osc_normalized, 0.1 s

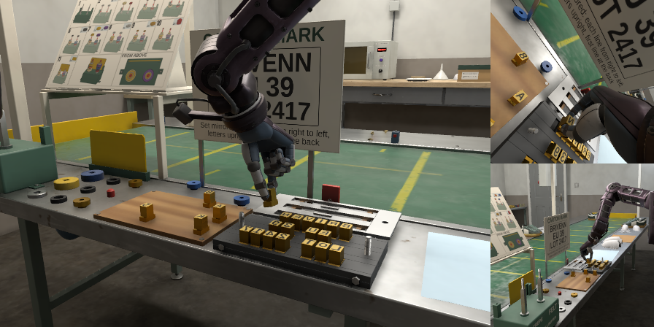R 452 -126 59, -12 -25 -96, 99 -2 -11, 5, tips 13 26 104, 13 50 105, 6 37 55, -8 35 49, -18 34 45. Base. Camera -54 -371 242, 84 48 -24, 49 -87 -1

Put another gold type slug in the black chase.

[-0.003, -0.004, -0.002, -0.008, 0.002, 0.001, 1.00, 0.000, 0.000, 0.000, 0.000, 0.000, 0.000, 0.000, 0.000, 0.000, 0.000, 0.000, 0.000, 0.000, 0.000, 0.000, 0.000, 0.000, 0.000]
